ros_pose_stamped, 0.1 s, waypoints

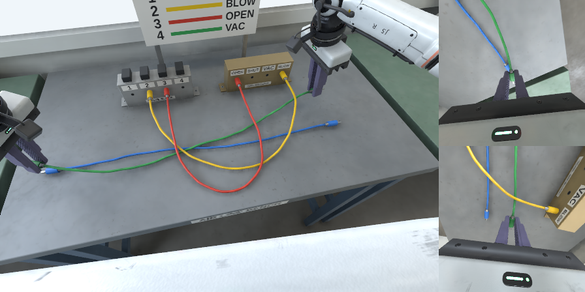R 574 -337 73, 5 -25 -97, 98 19 0, 15. L 415 377 72, 7 24 -97, -96 28 0, 15. Base. Head -7 57. Camera 139 -8 500, 54 -6 -84, -12 -99 0
right_pose: {position: {x: 0.5736, y: -0.3374, z: 0.0725}, orientation: {x: 0.632, y: 0.764, z: -0.080, w: 0.098}}
right_gripper: {position: 0.0145}
left_pose: {position: {x: 0.4147, y: 0.3771, z: 0.0722}, orientation: {x: -0.595, y: 0.794, z: 0.077, w: 0.100}}
left_gripper: {position: 0.0146}
base: {forward: 0.0000, left: 0.0000, turn_left: 0.000}
head: {pan: -0.120, tilt: 1.000}

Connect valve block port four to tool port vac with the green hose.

right_pose: {position: {x: 0.5776, y: -0.3379, z: 0.0765}, orientation: {x: 0.607, y: 0.785, z: -0.077, w: 0.100}}
right_gripper: {position: 0.0004}
left_pose: {position: {x: 0.4241, y: 0.3710, z: 0.0772}, orientation: {x: -0.596, y: 0.793, z: 0.077, w: 0.100}}
left_gripper: {position: 0.0004}
head: {pan: -0.119, tilt: 0.998}
